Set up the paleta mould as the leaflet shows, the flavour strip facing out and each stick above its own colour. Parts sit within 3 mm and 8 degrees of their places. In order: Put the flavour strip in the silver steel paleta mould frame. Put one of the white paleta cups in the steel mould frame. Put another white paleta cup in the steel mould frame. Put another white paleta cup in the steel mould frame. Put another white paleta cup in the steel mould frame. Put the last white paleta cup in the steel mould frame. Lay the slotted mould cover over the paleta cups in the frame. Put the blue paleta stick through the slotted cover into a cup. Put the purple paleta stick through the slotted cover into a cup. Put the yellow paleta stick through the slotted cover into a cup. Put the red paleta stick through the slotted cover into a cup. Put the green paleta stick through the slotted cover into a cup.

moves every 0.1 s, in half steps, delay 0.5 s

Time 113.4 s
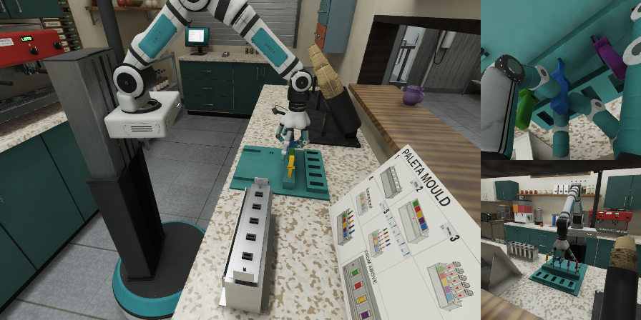C533 R550608448500600500598500482013t500486632i600467640m508512632r492512632l401468640e466485456

R473434424
R465460409500500502500
R463480400
R461492398
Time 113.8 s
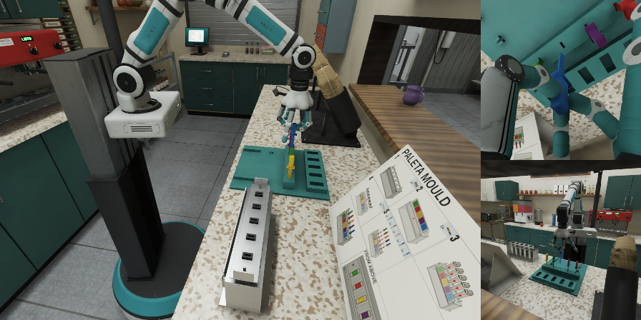C533 R549587446501600500598499482013t500486632i600467640m508512632r492512632l401468640e457478456

R461494398
R461496398
R461496398498500502500
R459498397
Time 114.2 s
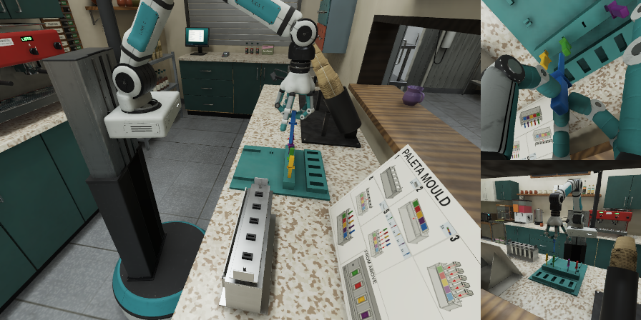C533 R543575429500600500598500482013t500486632i600467640m508512632r492512632l401468640e450474450

R461498398
R461496398498500500500
R461496398
R461496398
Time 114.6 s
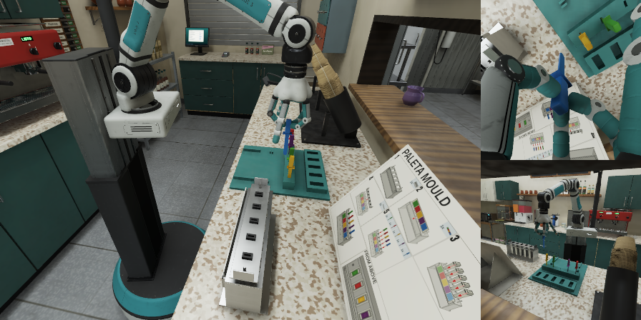C533 R534574406500600500598500482013t500486632i600467640m508512632r492512632l401468640e447474443

R461496398
R461496400498500502500
R461496400
R461496400
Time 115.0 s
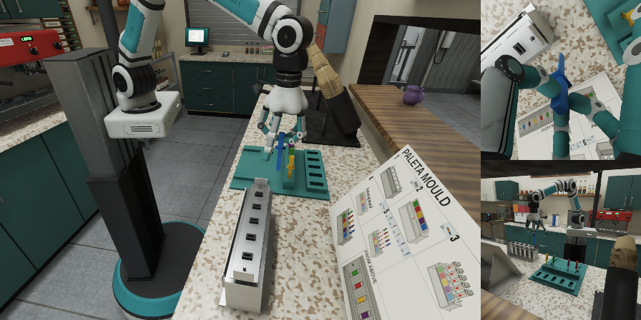C533 R526573383499600499598500482013t500486632i600467640m508512632r492512632l401468640e446476435

R461496400498500500500
R461496400496500499500
R462498404
R466506417
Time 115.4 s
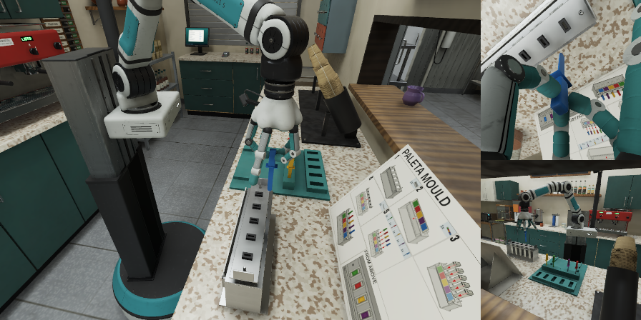C533 R518573360499600499598501482013t500486632i600467640m508512632r492512632l401468640e446481425

R473514434
R484518463i499500500m492487489r508487488
R492520488
R496512501
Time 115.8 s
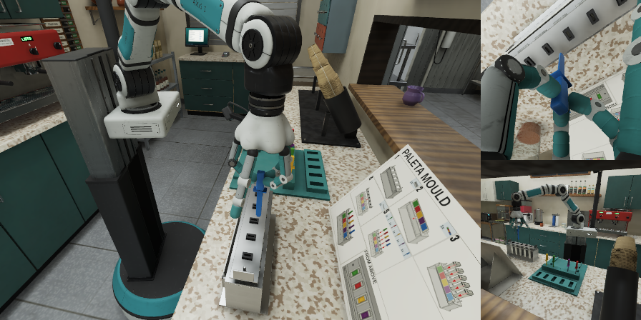C533 R509572337499600498598501482013t500486632i600467640m508512632r492512632l401468640e446488413

Ri496502502
Ri494502503
Ri494502503
Ri494502503
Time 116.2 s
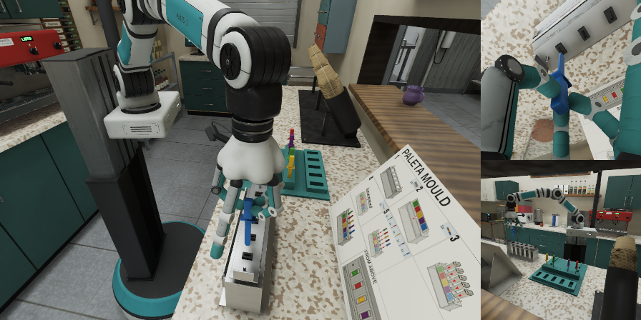C533 R505576325499600498598501482013t500486632i599468640m508512632r492512632l401468640e446494407

hold
R497498504
R497496506
hold
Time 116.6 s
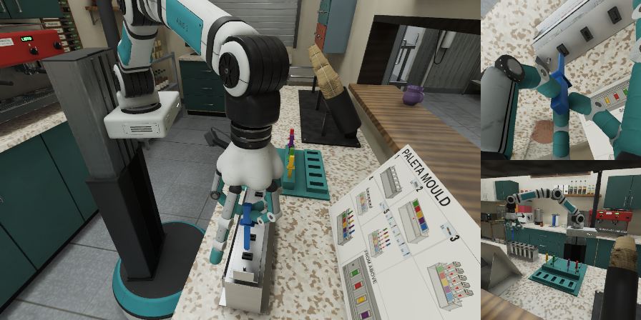C533 R504577325499600497598501482013t500486632i595469642m509512632r492512632l401468640e446494407

hold
hold
R499508504498498500500
R499516504498496498500
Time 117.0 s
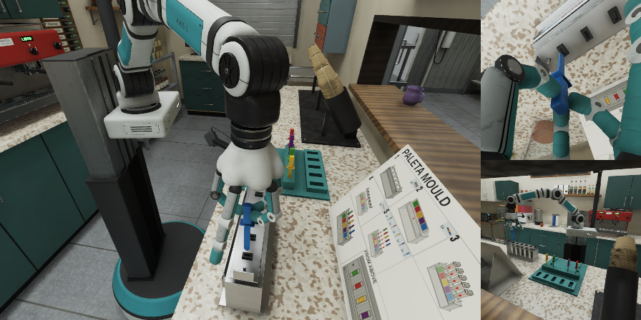C533 R504577325499600497598501482013t500486632i590471645m509512632r492512632l401468640e446494407

R499518504
R498518502
R498520502
R498518502498500500500
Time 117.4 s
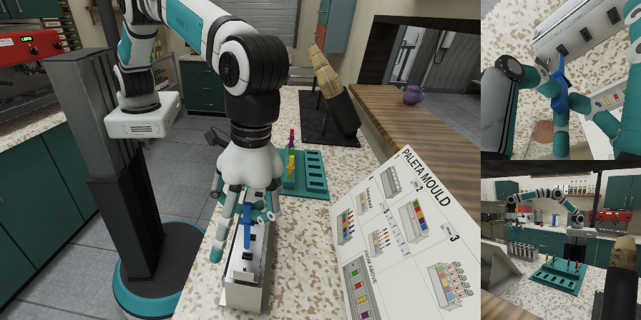C533 R505578325499600497599500483013t500486632i590471645m509512632r492512632l401468640e446494407

R497508504
hold
hold
hold
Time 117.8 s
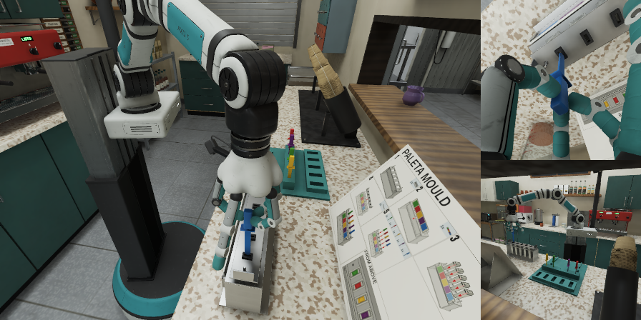C533 R505583325500600497599500484013t500486632i590471645m509512632r492512632l401468640e446494407

R498514502
R498532502
R498546502
R498550502
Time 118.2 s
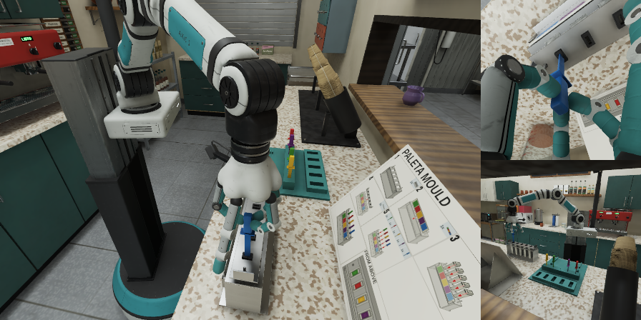C533 R505584325500600496599500484013t500486632i590471645m509512632r492512632l401468640e446494407

R497546504500502500500
R498536502
R498526502
R497516504t500512490m494490492r506490491
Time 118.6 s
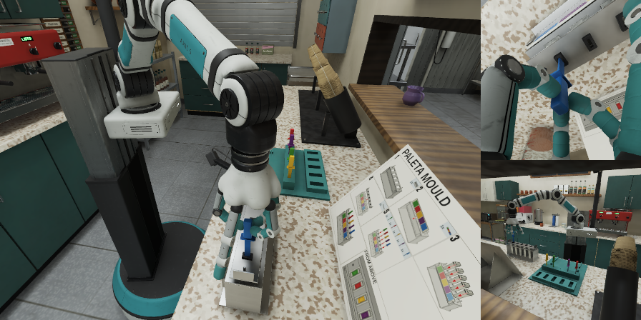C533 R505591325500600496599500484013t500486632i590471645m509512632r492512632l401468640e447496406

R497506504t500504497m498496497r502496497
Rt500499500m500501500r500500501
Rr500501500
Rt500499500m501501500r500501500
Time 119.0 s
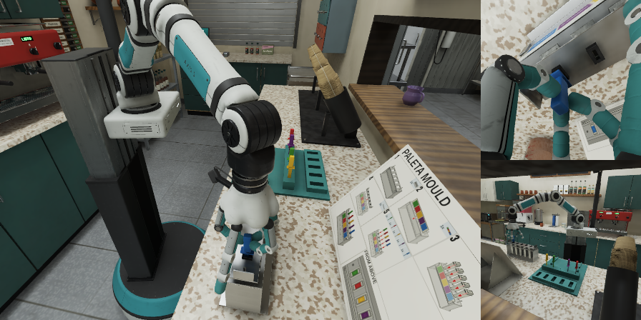C533 R505600325500600496599500483013t500486632i590471645m509512632r492512632l401468640e449499404

Rr499501499
Rt500498499m502502499r498502499
Rt500498499
Rm501501500r499501500
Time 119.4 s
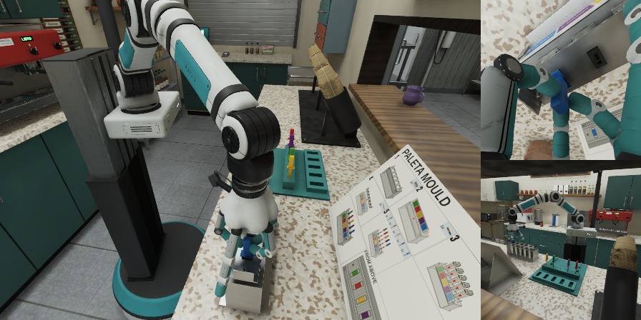C533 R505601325500600496599500483016t500484633i590471645m509513633r491513633l401468640e449500404

Rt500499500i511496494l494498495
Ri513496492r500500501l490497492
Rt500500501i513496492l490496491
Ri512496491l492497493
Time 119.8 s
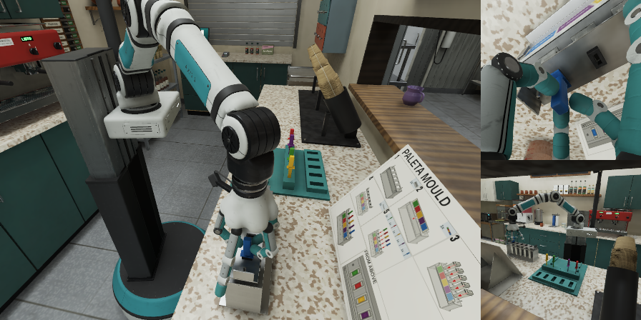C533 R505601325500600496599500483020t500482632i590471645m511514632r490515632l401468640e449500404

Ri510497492
Ri507498494l497499497
R498494502t500498500i504499496m501502500r499501500
R498476502t500496500m502504500r497503500l499500499
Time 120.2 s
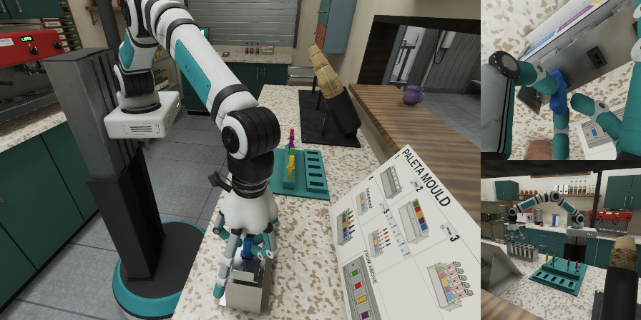C533 R505601325500600496599500483021t500482632i602467638m511515633r489515632l393465634e449500404

R499454506t500496500
R505438527
R515440553m501501500
R525462579
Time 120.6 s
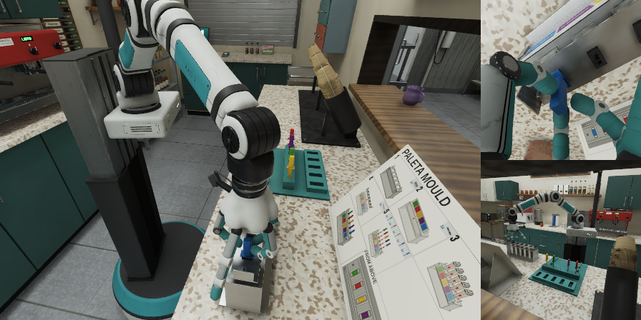C533 R505601325500600496599500483022t500481633i611464630m511515633r489515633l388464630e449500404

R530490597502500500500
R533504601
R533506601
R531504603
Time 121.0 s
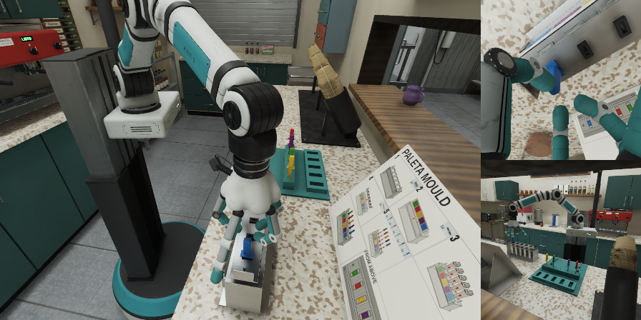C533 R507589331500600496599499483029t500477633i612464629m513518633r487518633l387464629e447493409

R531504603502500498500
R533504603
R533504601
R533504601502500500500
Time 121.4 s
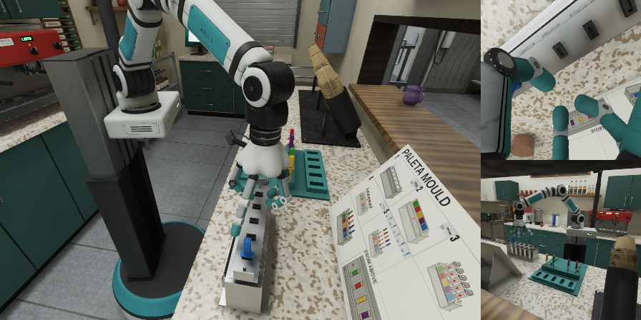C533 R514589352500600496599500483030t500477633i612464629m513519633r486518633l387464629e448485420

R531504601
R531504601
R533504601
R533504601
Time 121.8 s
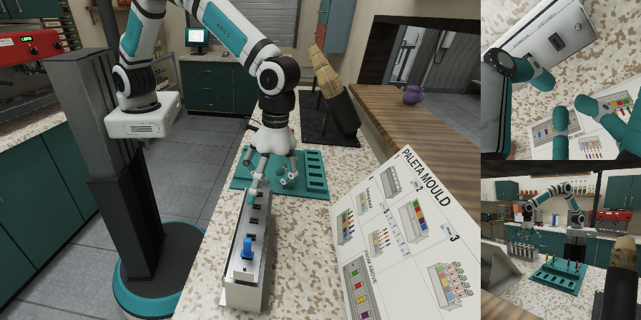C533 R522591375500600497599499483030t500477633i612464629m513519633r486518633l387464629e449480430

R533504601
R531504601504500499500
R531504601
R531504599
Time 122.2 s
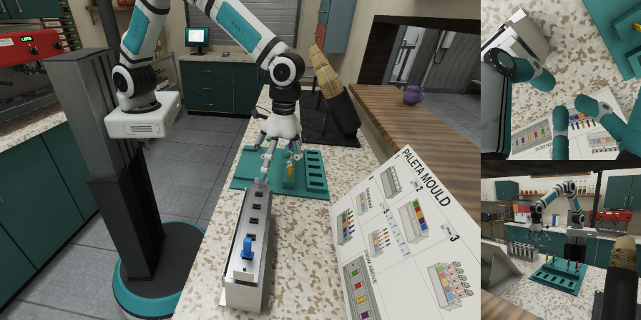C533 R530592398500600497599500483030t500477633i612464629m513519633r486518633l388464629e452478439

R533506599
R533506601502500500500
R531506601
R531504599
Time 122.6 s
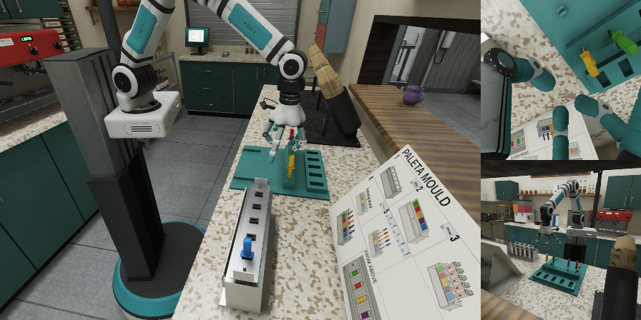C533 R538593420500600498599500483030t500477633i612464629m513519633r486518633l388464629e454478447

R530504595
R527512580
R520520562
R510524534
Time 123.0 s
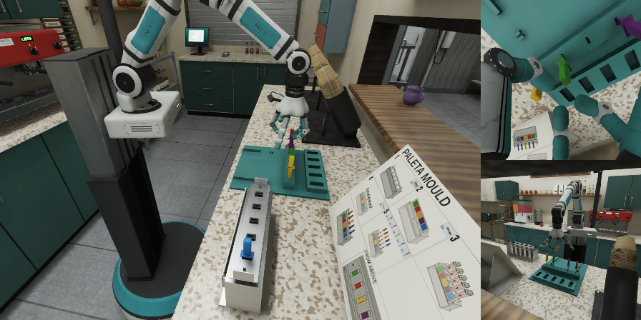C533 R546595443500600499598500483030t500477633i612464629m513519633r486518633l388464629e459480455

R504522511502502498500
R498512500
R496502497
hold
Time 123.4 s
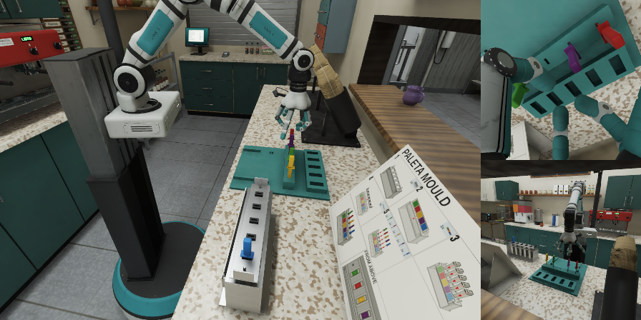C533 R552598461499600499599500483030t500477633i612464629m513519633r486518633l388464629e464484462

hold
hold
hold
R498498498
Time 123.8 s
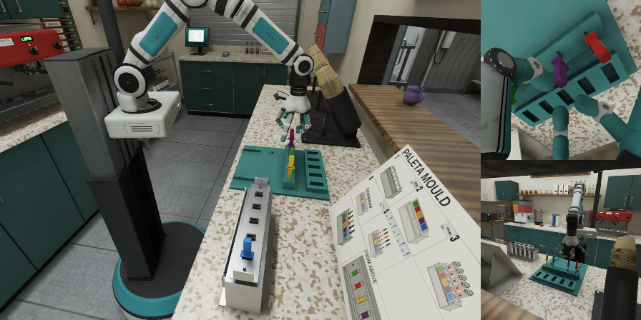C533 R552601463500600500598500482030t500477633i612464629m513519633r486518633l388464629e466485463

R499498496
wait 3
R498514500
R498530500
R498536500
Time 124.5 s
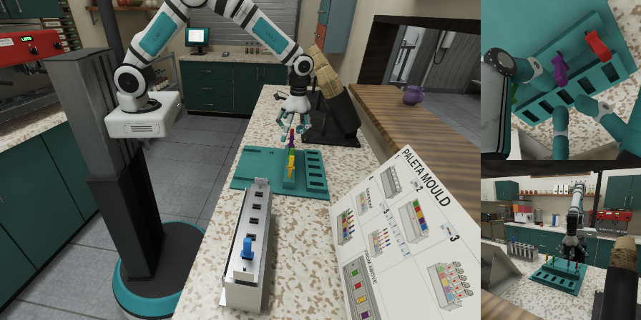C533 R553601463500600500598500482030t500477633i612464629m513519633r486518633l388464629e466485463

R498534500
R498526500
R496518497
hold
R498500498
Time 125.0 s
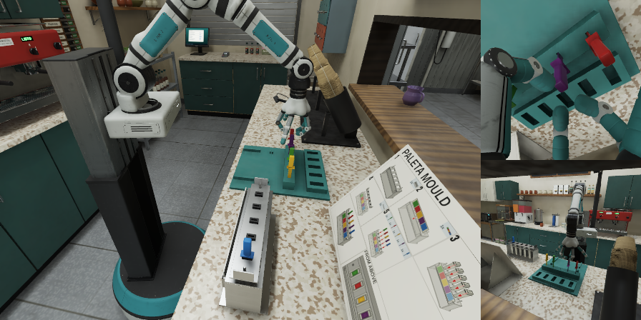C533 R553606463500600500598500482030t500477633i612464629m513519633r486518633l388464629e468487463

Rt500502500i501500500m499499500r501499500
Rt500505500m497496500r503496500
Rt500505500
Rt500505500m497496500r503496500
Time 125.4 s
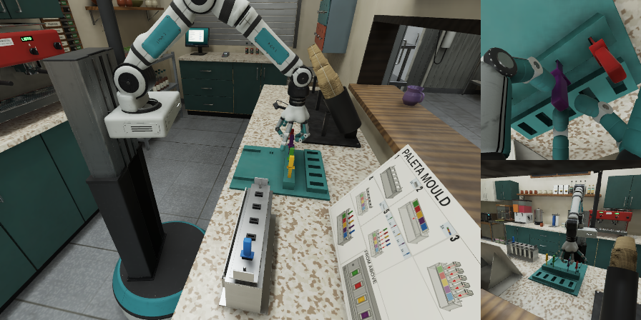C533 R553612463500600500598500482030t500477633i612464629m513519633r486518633l388464629e470489463

Rt500505500m497496500r503496500
Rt500505500m497496500r503496500
Rt500501500m499498500r503496500
Rt500506495i498500501m497495496r504495496l502501502
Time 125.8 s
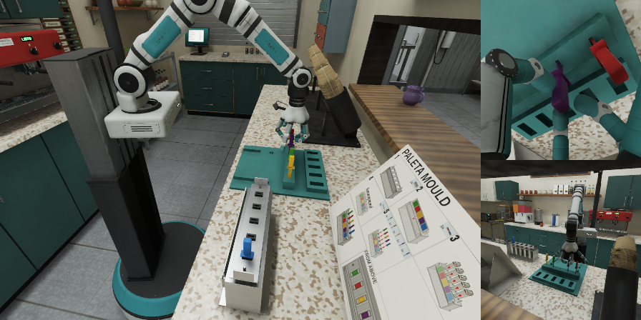C533 R553612463500600500598500482024t500481633i614463628m512517633r488516633l388464629e470489463

Rt500512489i496501504m493491490r507491490l504501504
Rt500515487i494502505m492489489r508489488l506502505
Rt500511491i494502505m494492493r506492492l506502505
Ri494502505l506502505
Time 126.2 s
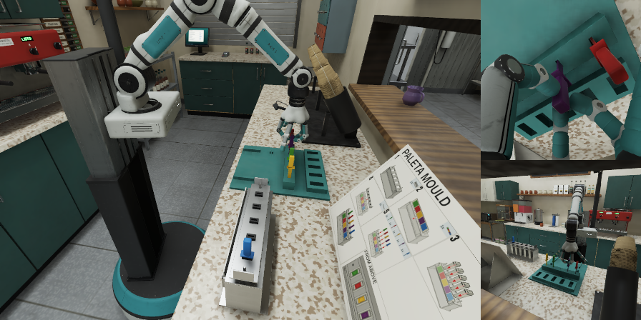C533 R553611463500600500598500482015t500485634i613464629m509513634r490513634l388464629e470489463

Ri494502505l506502505
Ri494502504l506502504
Ri494502504l506502504
R498494500i494502504l507502504
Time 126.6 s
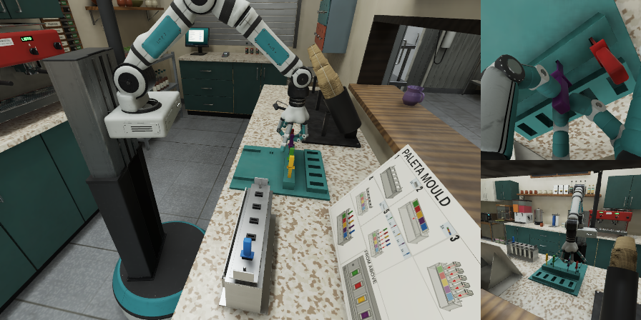C533 R553612463500600500598500482013t500486632i608465633m509512632r491512632l392465633e470489463

R498476500i493502504l507502504
R498452498l507502504
R496422497l506502503
R495400493i497501502
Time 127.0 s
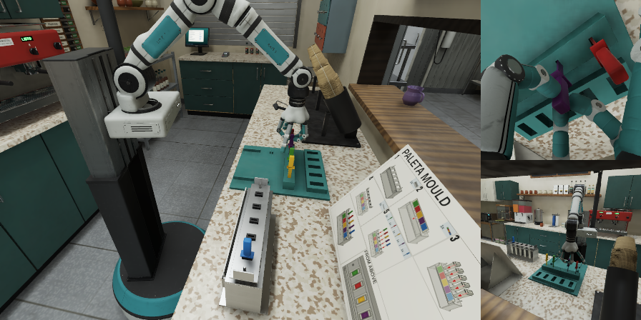C533 R553612463500600500598500482013t500486632i601467639m509512632r491512632l399467639e470489463

R492396478
R485406459t500513490i498501501m494490492r507491491l502501501
R476432431t500514489m493489491r507489490
R467458411t500515487m492488489r508488489
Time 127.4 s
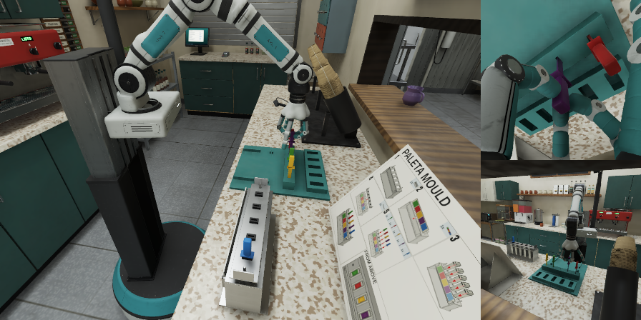C533 R553604463500600500598500482013t500486632i594470643m509512632r491512632l407470643e466485463

R463476400502500502500i499500500
R461486398
R461492396i499500500
R461492398500500500500
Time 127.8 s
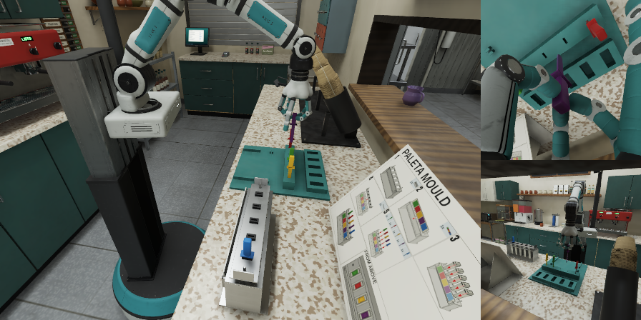C533 R551583457501600500598499482013t500486632i591471645m509512632r491512632l410471645e456477459

R461492398
R461492398
R461492398
R463492398
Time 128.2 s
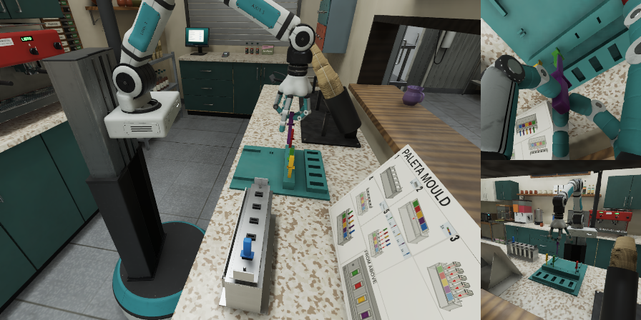C533 R542578435500600501598500482013t500486632i590471645m509512632r491512632l411471645e451474452

R463492398
R461492398500502502500
R461492398
R461490398500500500500
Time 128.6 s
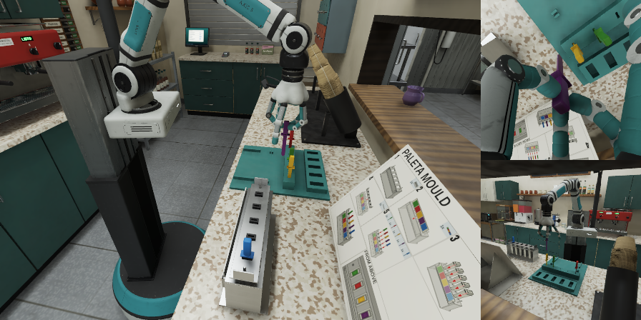C533 R534577412500600501598500482013t500486632i589471645m509512632r491512632l411471645e447474445

R461490400
R461492400
R463492400
R463492400500502500500
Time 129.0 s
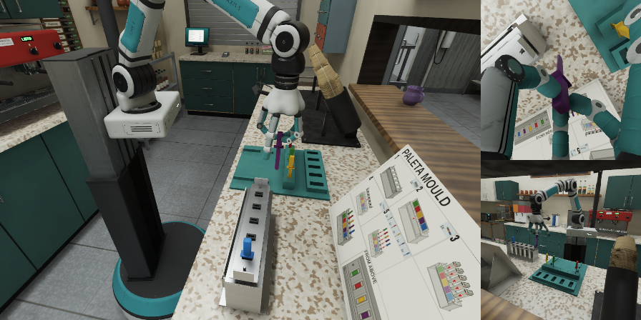C533 R526576389499600502598501481013t500486632i589471645m509512632r491512632l411471645e446475436

R461492400
R462492402
R466500417
R473510434
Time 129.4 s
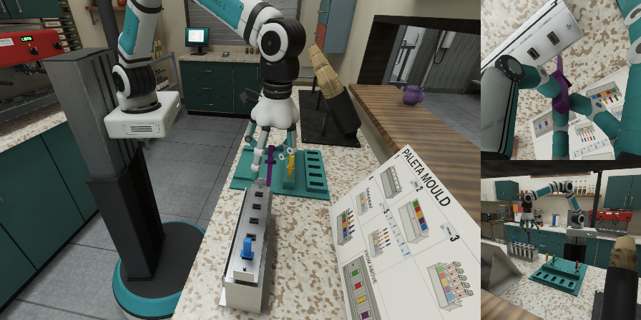C533 R518574366499600502598501481013t500486632i589471645m509512632r491512632l411471645e445479427

R484518463
R492520488
R498512502
hold
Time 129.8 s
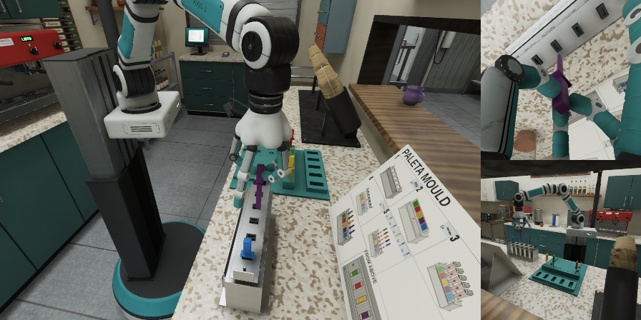C533 R510573344499600503598501481013t500486632i589471645m509512632r491512632l411471645e445486416

R498498502
hold
hold
hold
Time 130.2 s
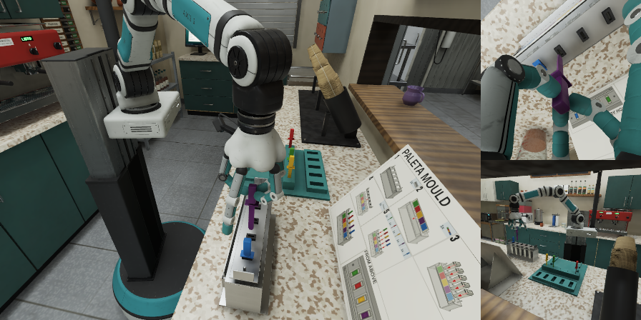C533 R507577337499600503598501481013t500486632i589471645m509512632r491512632l411471645e446489412

R497496506
R497496508m493488490
hold
hold
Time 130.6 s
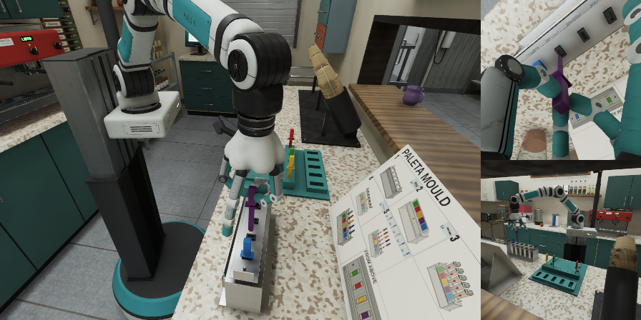C533 R507577337499600502598501481013t500486632i589471645m509512632r491512632l411471645e446489412

hold
R497506504500496500500
R497514504498494498500
R497518504
R496516501
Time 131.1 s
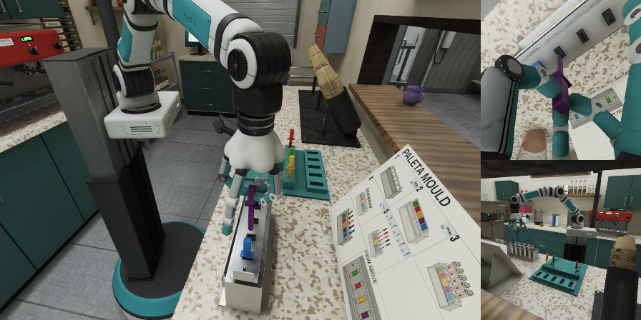C533 R507577337499600502598501481013t500486632i589471645m509512632r491512632l411471645e446489413

R498518502
R497518504
R497510504
hold
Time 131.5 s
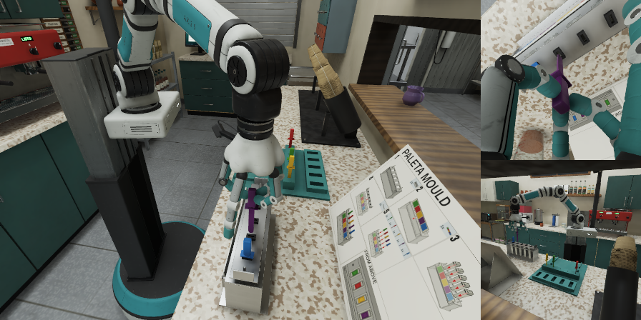C533 R507580337500600502599500483013t500486632i589471645m509512632r491512632l411471645e446489413

hold
R498512502
R498530502
R498546502502500500500
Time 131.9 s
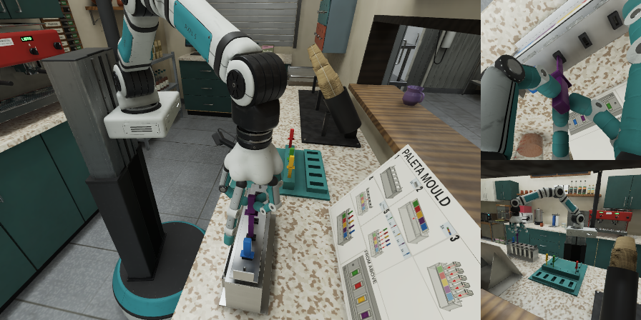C533 R507584337500600502599500483013t500486632i589471645m509512632r491512632l411471645e446489412

R498550502
R498546502
R498536502502500500500
R497526504
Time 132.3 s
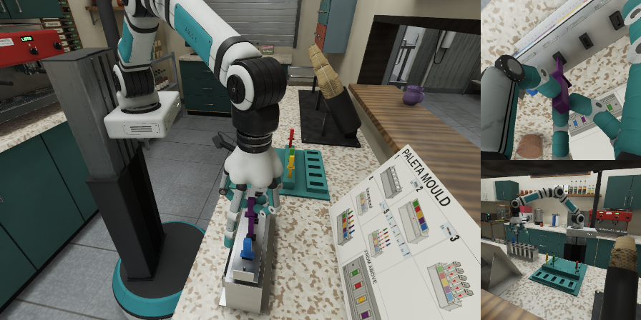C533 R507588337500600502599500483013t500486632i589471645m509512632r491512632l411471645e447491411

R497516504t500512491m495490493r506491492
R497508504t500504497m498496498r502497498
Rt500499500m500501500r500500501
Rm500501500r500501500
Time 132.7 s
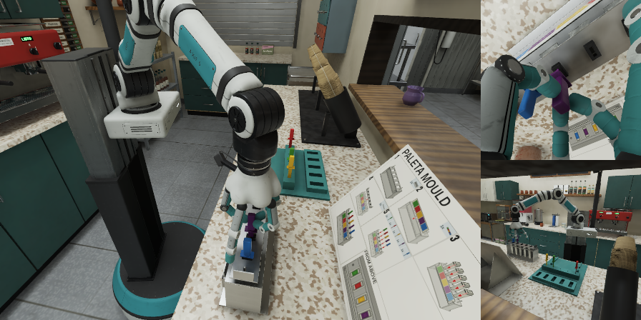C533 R507598337500600503599501483013t500486632i589471645m509512632r491512632l411471645e449495408

Rt500499500r499501500
Rt500499499m501501499
Rt500498499m501502499r499502499
Rr499502499
